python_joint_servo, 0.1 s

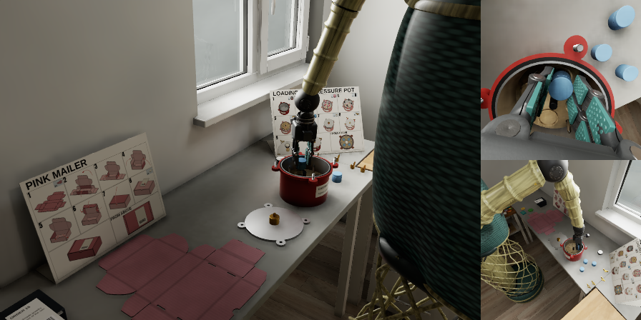R joints 117 6 8 103 -46 -16 69, 721 -201 131, 5 -3 -100, -44 -90 0, 33. Torso joints 838. Base. Camera -343 756 810, 76 -49 -44, -54 -84 0
arm.servo_j([2.044, 0.104, 0.147, 1.790, -0.800, -0.287, 1.199])
arm.gripper.move(0.033)
torso.move(0.838)
base.move(0.000, 0.000, 0.000)

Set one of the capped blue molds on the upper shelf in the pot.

arm.servo_j([2.026, 0.093, 0.136, 1.782, -0.799, -0.266, 1.204])
arm.gripper.move(0.030)
